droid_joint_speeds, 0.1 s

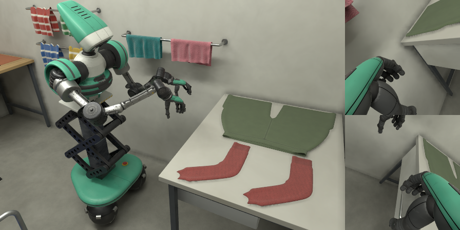R joints 76 17 -54 78 74 -76 -27, 578 37 274, 0 -2 -100, 26 97 -2, 63, tips 15 10 125, 21 87 126, 4 90 125, -12 92 121, -28 93 107. L joints 22 16 -7 125 -24 -102 49, 507 319 244, 17 15 -97, -61 -76 -22, 68, tips 15 -5 124, 21 -88 126, 4 -88 125, -13 -89 122, -27 -88 110. Torso joints 181. Base. Camera 1174 -1045 976, -42 76 -50, 88 47 -4

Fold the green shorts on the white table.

[-0.02, 0.10, 0.06, 0.07, 0.04, -0.01, 0.00, 0.34, 0.000, 0.000, 0.000, 0.000, 0.000, 0.000, 0.000, -0.015, 0.000, 0.000, -0.011, 0.000, -0.001, -0.012, 0.000, 0.47, -0.20, 0.11, -0.27, -0.17, -0.57, -0.14, 0.28, 0.000, 0.009, 0.000, 0.000, -0.010, 0.000, 0.000, 0.000, 0.000, 0.000, -0.010, 0.000, 0.000, 0.000, 0.000, -0.002, 0.000, 0.000, 0.00]
